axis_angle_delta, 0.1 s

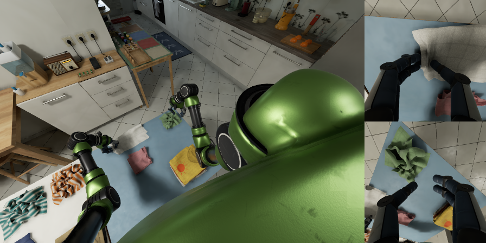R 503 -292 975, 0 0 -100, -74 -67 0, 31, tips 0 -25 146, 12 24 147, -12 23 147. L 595 184 845, 1 0 -100, -3 -100 0, 19, tips 0 19 145, 12 -17 146, -12 -18 146. Base. Camera 91 -40 1649, 43 -30 -85, -58 -82 0

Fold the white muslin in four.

right position: 0.4 2.6 -1.0; gripper: 3.1; thumb: 0.0 0.0 0.0; index: 0.0 0.0 0.0; middle: 0.0 0.0 0.0
left position: -0.1 2.0 0.0; rotation: 0.01 0.04 1.00 1.5; gripper: 2.4; thumb: 0.0 0.2 0.0; index: 0.0 -0.2 0.0; middle: 0.0 -0.2 0.0
